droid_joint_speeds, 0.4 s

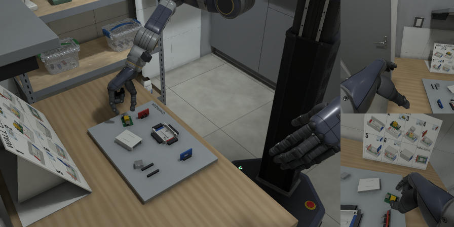R joints 93 79 -105 110 49 -44 72, 462 -371 886, 20 31 -93, 84 -54 0, 21, tips 15 22 125, 15 72 126, 6 43 75, -10 40 67, -21 39 60. L joints 41 56 -25 106 61 -96 45, 516 183 1122, 12 -65 -75, -99 -10 -7, 96, tips 15 12 123, 21 -106 124, 4 -106 125, -13 -107 122, -28 -104 102. Torso joints 551. Base. Camera 1041 339 1605, -58 -51 -64, -64 77 -3

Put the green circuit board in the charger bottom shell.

[0.02, -0.06, -0.04, -0.01, -0.07, 0.02, 0.00, 0.78, 0.000, 0.000, 0.000, 0.000, 0.000, 0.000, 0.000, 0.000, 0.000, 0.000, 0.000, -0.003, 0.000, 0.000, 0.000, 0.00, -0.01, 0.00, 0.01, 0.00, 0.00, 0.00, 0.00, 0.000, 0.000, 0.000, 0.000, 0.000, 0.000, 0.000, 0.000, 0.000, 0.000, 0.000, 0.000, 0.000, 0.000, 0.000, 0.002, 0.000, 0.000, 0.000]
